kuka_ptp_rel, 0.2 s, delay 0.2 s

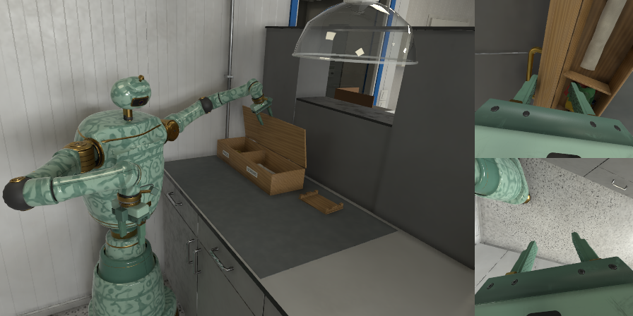R joints 98 70 -80 115 -128 123 -87, 425 -342 1040, -1 0 -100, 100 -1 -1, 68. L joints 14 103 14 71 -138 112 -89, 385 729 1208, 25 39 -89, -47 -75 -46, 61. Torso joints 317. Base. Camera 1119 -976 1644, -44 83 -34, 87 49 5

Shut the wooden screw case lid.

L: PTP_REL {A1 4.65, A2 -0.96, A3 -3.05, A4 2.21, A5 -1.97, A6 2.48, A7 -0.33}
L: GRIP(60.7)
